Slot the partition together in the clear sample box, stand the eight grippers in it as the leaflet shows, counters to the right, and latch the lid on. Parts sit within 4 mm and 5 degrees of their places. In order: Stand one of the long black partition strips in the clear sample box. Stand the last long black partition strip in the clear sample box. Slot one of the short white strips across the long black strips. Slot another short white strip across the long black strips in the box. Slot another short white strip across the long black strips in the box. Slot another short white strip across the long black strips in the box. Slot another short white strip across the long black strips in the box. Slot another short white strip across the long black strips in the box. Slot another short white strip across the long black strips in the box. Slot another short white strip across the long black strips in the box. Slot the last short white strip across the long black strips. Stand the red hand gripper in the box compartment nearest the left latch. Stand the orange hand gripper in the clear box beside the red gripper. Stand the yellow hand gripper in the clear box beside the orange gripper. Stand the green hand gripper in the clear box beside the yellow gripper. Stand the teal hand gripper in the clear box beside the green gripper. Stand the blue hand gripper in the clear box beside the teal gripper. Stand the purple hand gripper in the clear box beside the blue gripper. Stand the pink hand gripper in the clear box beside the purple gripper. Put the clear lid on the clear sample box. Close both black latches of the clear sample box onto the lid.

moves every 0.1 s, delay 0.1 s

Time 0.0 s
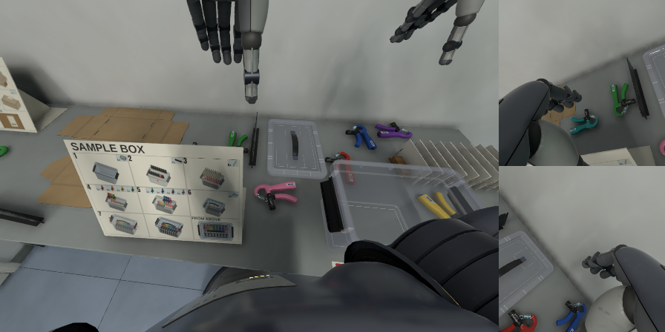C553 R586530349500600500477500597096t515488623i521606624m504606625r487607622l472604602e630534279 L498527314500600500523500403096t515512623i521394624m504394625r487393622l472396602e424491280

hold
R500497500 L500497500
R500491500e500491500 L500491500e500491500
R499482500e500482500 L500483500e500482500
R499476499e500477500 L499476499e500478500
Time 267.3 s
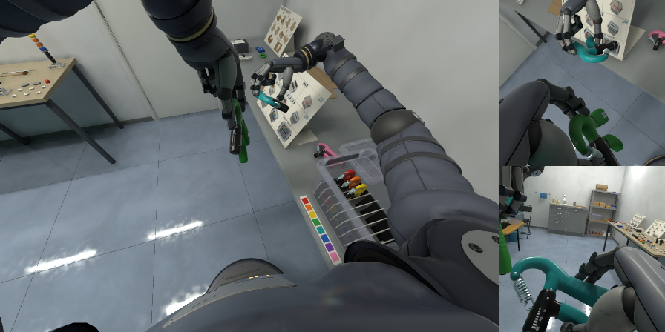C553 R514568366459573445411455506050t515513624i523578625m507579625r490543556l478542551e588565325 L494546317514597479489480403052t515489624i524423626m506421626r490457556l478458551e408515292

L501500500 B514500448
L501500501 B515500441
B517499436
B518499430
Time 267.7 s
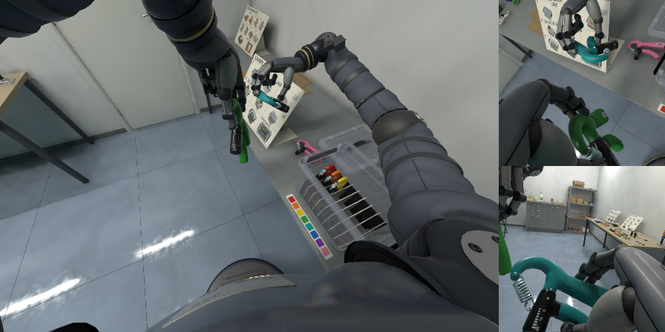C553 R514568366459573445411455507050t515513624i523578625m507579625r490543556l478542551e590565324 L494546317514597479489480403052t515489624i524423626m506421626r490457556l478458551e409515293

B519499426
R501499500 B520499423
B521499420
B521499418
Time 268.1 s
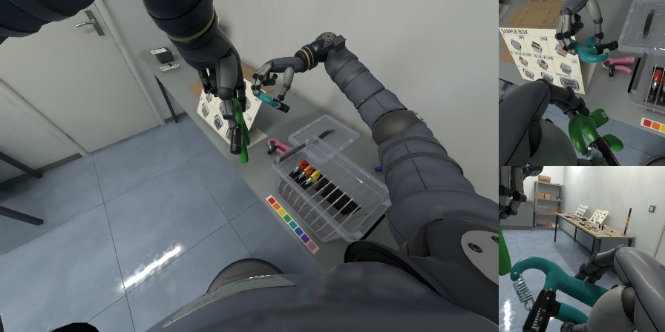C553 R514568366459573446411455507050t515513624i523578625m507579625r490543556l478542551e587565325 L494546317514597479489480403052t515489624i524423626m506421626r490457556l478458551e407515290

B521499418
Rt502520497i499492499 B521499418
L501499499 B521499420
B520499422
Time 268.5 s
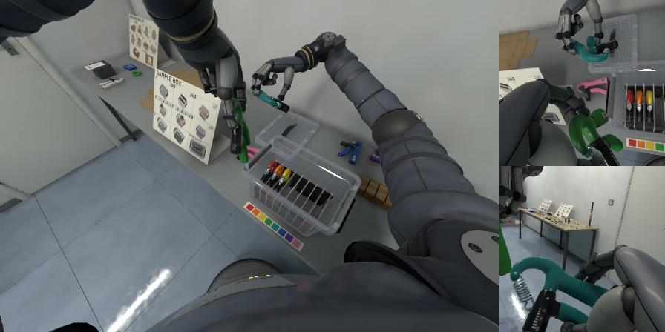C553 R514568366459573445411455507050t515513624i523578625m507579625r490543556l478542551e587565325 L494546317514597479489480403052t515489624i524423626m506421626r490457556l478458551e407515290

B519499426
B518499430
B517499436
B515499443
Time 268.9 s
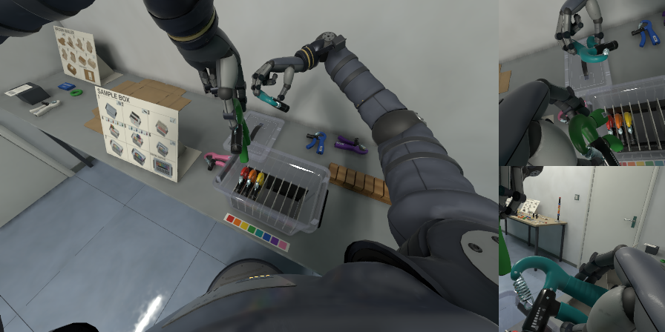C553 R514568366459573445411455507050t516513624i523578625m507579625r490543556l478542551e587565325 L495546317514597479489480403052t515489624i524423626m506421626r490457556l478458551e407515290

B513499450
B511499458
R499499499 L499499498 B509499466
B507500476
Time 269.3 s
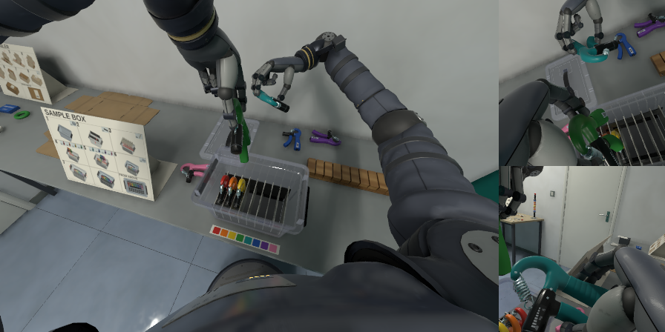C553 R514568366459573445411455507050t516513624i523578625m507579625r490543556l478542551e587565325 L494546317514597479489480403052t515489624i524423626m506421626r490457556l478458551e407515290

R498499499 B504500485
L498499499 B502500493
R498499498
hold
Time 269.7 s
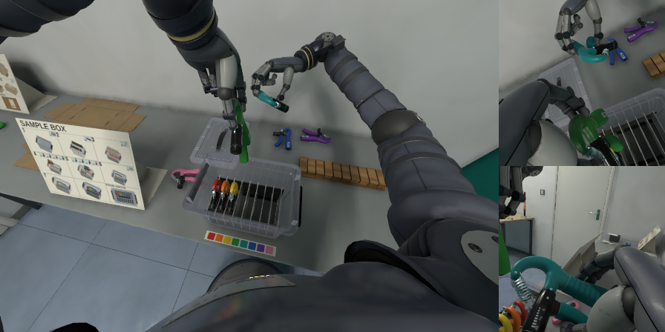C553 R514568366459573445411455507050t516513624i523578625m507579625r490543556l478542551e587565325 L494546317514597479489480403052t515489624i524423626m506421626r490457556l478458551e407515290

hold
L500500500
hold
hold
R501502496498503500500 L500506498500501500500
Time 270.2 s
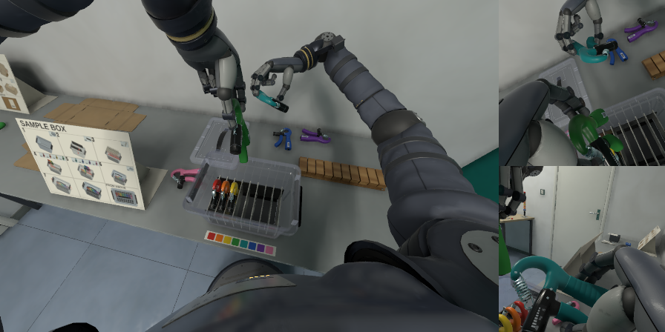C553 R513568366459573446411455507050t516513624i523578625m507579625r490543556l478542551e587565325 L494546317514597479489480403052t515489624i524423626m506421626r490457556l478458551e407515290

R502506492497506501500 L501515496500502501500
R505509488494510502500 L503527494499504504500
R506511485492514502500 L505535492497507506500
R506511484491516502500 L505542492496508507500
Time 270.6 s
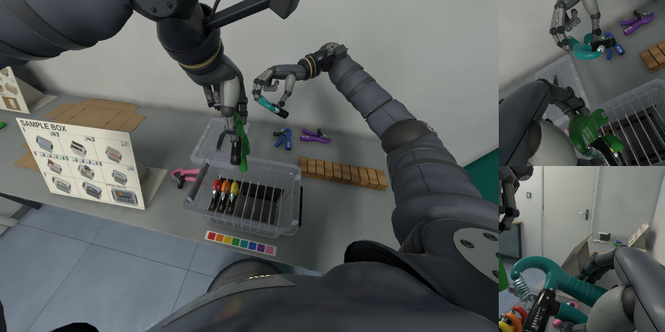C553 R515571362449568446414455524050t516513624i523578625m507579625r490543556l478542551e598570318 L495557315507597476484478404052t515489624i524423626m506421626r490457556l478458551e408519292

R505511484491516502500 L504545492496508508500
R503510485491516502500t500520497 L502543495497505507500
R503509487492515502500 L500540497498503504500e504514507
R503507490494511502500 L500537498
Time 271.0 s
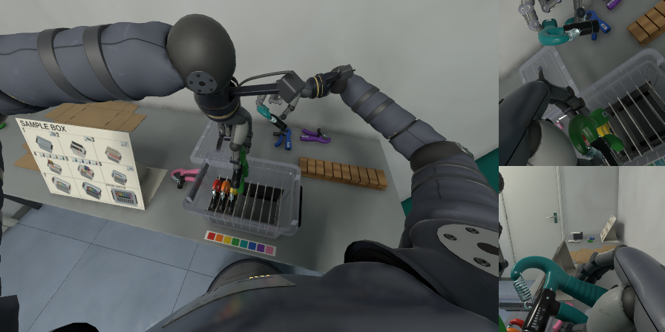C553 R515575356437560451423457546050t515513624i523578625m507579625r490543556l478542551e608573309 L496574313496596472479471407052t515489624i524423626m506421626r490457556l478458551e411525296

R501505494496507502500 L500536499
R500502497 L499536500
L499533500
L500525500
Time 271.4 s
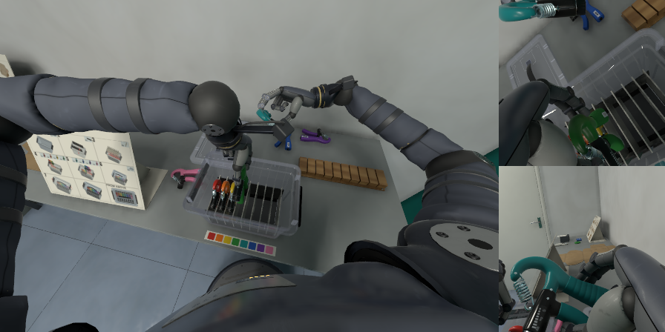C553 R516577354431556454428458555050t515513624i523578625m507579625r490543556l478542551e614573302 L496592312496596471478471407052t515489624i524423626m506421626r490457556l478458551e411535299

L500517500
L500508499
hold
L500499500
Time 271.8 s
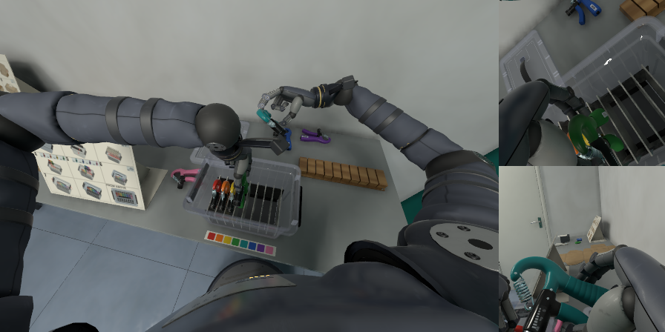C553 R516577354431556454428458555050t515513624i523578625m507579625r490543556l478542551e614573302 L496597312496596471478471407052t515489624i524423626m506421626r490457556l478458551e411538299

hold
L500500500501500500500
L498503500503500501500
L497506500504500501500
L498511500503500500500
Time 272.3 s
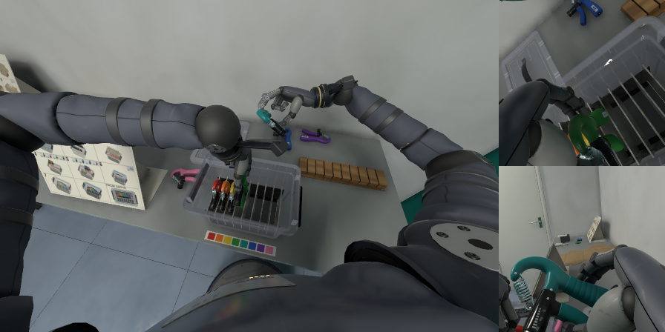C553 R516577354431556454428458555050t515513624i523578625m507579625r490543556l478542551e614573302 L495598313495596473478473406052t515489624i524423626m506421626r490457556l478458551e411538299

L499515501
L499518501e501507501
L500519502
L501520502499501501500
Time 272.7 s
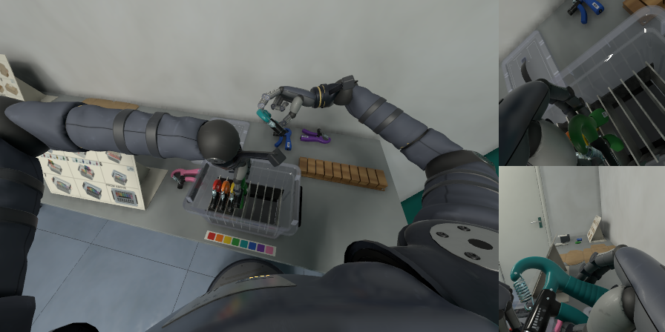C553 R516577354431556454428458555050t515513624i523578625m507579625r490543556l478542551e614573302 L495604313495597476478475406052t515489624i524423626m506421626r490457556l478458551e411541299

L501521503
L501521503
L500520503499500500500
L500517503
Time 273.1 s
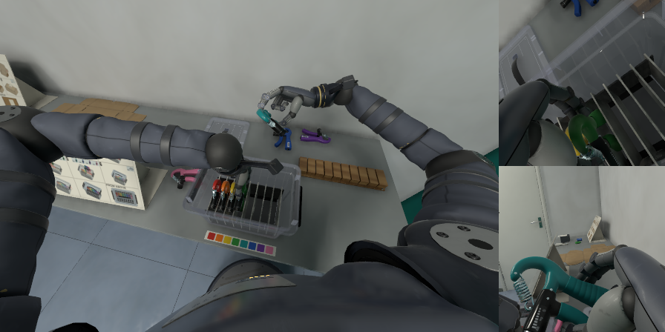C553 R516577354431556454428458555050t515513624i523578625m507579625r490543556l478542551e614573302 L495613314494597474478474406052t515489624i524423626m506421626r490457556l478458551e412546301

L501515502
L501512501
L500510501
L500506501
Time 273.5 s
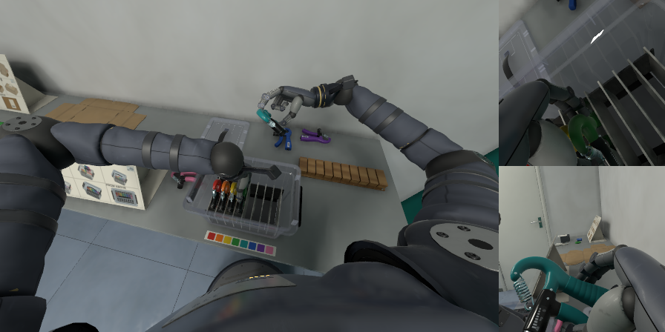C553 R516577354431556454428458555050t515513624i523578625m507579625r490543556l478542551e614573302 L495620315494596474478473406052t515489624i524423626m506421626r490457556l478458551e413551301

hold
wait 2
L500500499t501490499i499505499m500506498
Lt500501500i500501500m500501500
Rt502520497 Lt500502500i500498500m500498500
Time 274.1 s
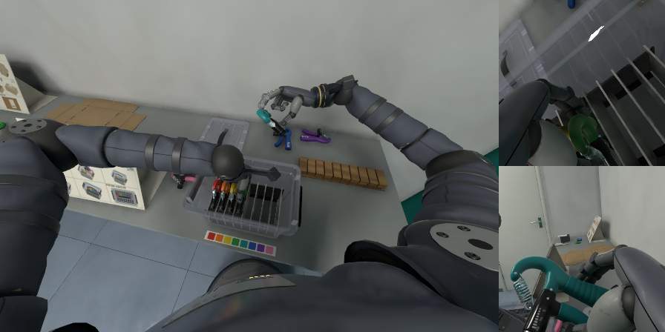C553 R516577354431556454428458555050t515513624i523578625m507579625r490543556l478542551e614573302 L496622316494596474478473406052t515489624i524423625m506421625r490457556l478458551e413552301

Lt500502500i500497500m500497500
Lt500503500i499496500m500496500
Lt500507500i499490500m500491500r500501502l500501501
Lt500508500i500487500m501487500r500500504l500500503
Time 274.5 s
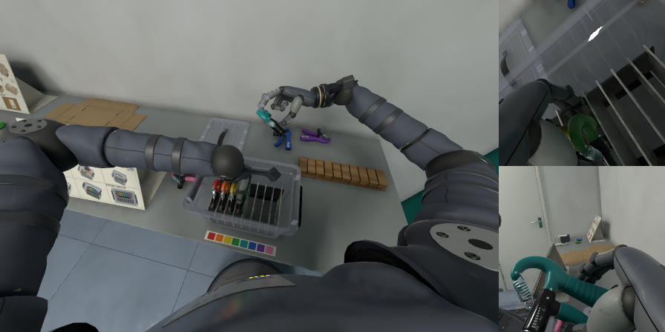C553 R516577354431556454428458555050t515513624i523578625m507579625r490543556l478542551e614573302 L496622316494596474478473406062t515494624i524418626m506416626r490457556l478458551e413552301

Lt500505500i500490500m500491500r500501504l500501504
Li500496500r500503504
Lm500501500r500503504l501502505
L500495500r500501505l501502503
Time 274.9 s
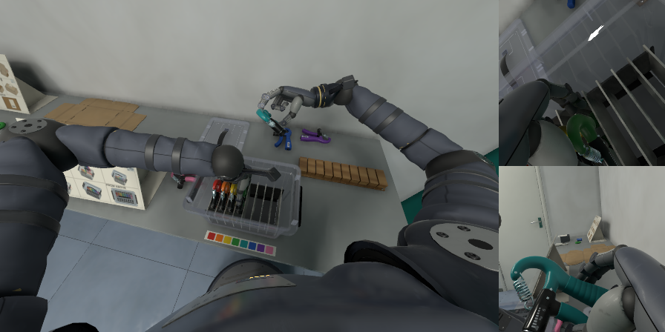C553 R516577354431556454428458555050t515513624i523578625m507579625r490543556l478542551e614573302 L496622316494596474478473406076t515499624i524408626m506407626r490460562l478460556e413552301

L500487500l501501503e500489501
Re500500500 L499477500r500500502e499482500
L500468500r500500501l500500501
L500462500501499500500r500500501l500500501
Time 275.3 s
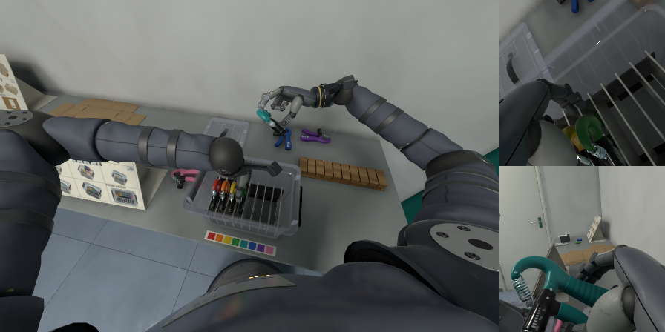C553 R516577354431556454428458555050t515513624i523578625m507579625r490543556l478542551e614573302 L495613316494596474478473406076t515499624i524408626m506408626r490460565l479461559e412545301

L499460501501497498500
L498462503502494495500
L496468506505490492500
L496472508507487491500
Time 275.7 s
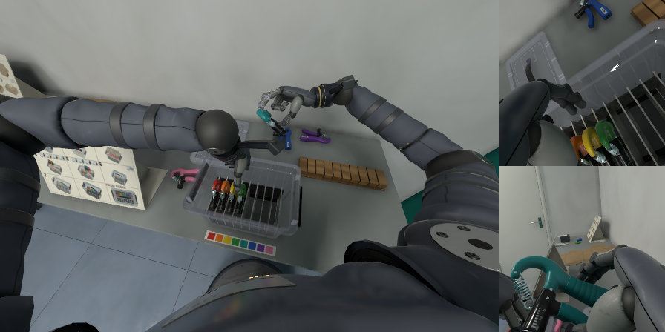C553 R516577354431556454428458555050t515513624i523578625m507579625r490543556l478542551e614573302 L495597317503598478485479403076t515499624i524408626m506408626r490460566l479461560e408538298

L496475508507486490500e487491492
L497476507507487490500e488491492
L498477507507487490500
L499478506507487490500
